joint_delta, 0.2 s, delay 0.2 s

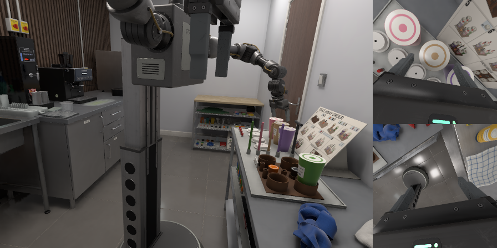R joints -9 124 11 117 -73 30 128, 371 -512 461, 0 0 -100, 0 -100 0, 110. L joints 94 62 -121 93 -57 -21 -15, 528 555 190, 27 27 -93, 71 -71 0, 100. Torso joints 905. Base. Camera 462 -822 463, -37 89 -27, 92 39 5

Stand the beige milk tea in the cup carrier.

L444477498432565512458500 B500500500
